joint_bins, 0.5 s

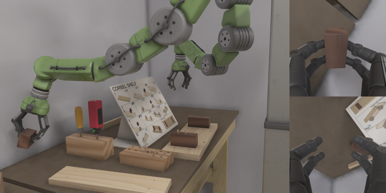R joints 40 -4 44 79 123 144 33, 421 -484 205, 11 -9 -99, 64 77 0, 58, tips 18 -37 147, 18 37 147, -18 37 147, -18 -37 146. L joints 5 36 13 43 146 84 2, 715 293 126, 32 18 -93, 80 47 37, 31, tips 18 19 142, 18 -27 144, -18 -27 144, -18 19 142. Torso joints 827. Base. Camera -112 932 420, 46 -87 -17, -89 -46 -4

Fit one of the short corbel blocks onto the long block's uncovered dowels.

128 128 128 128 128 128 128 116 128 128 128 128 128 128 128 128 128 128 128 128 131 98 154 156 131 159 91 32 128 128 128 128 128 128 128 128 128 128 128 128 128 128 128 128
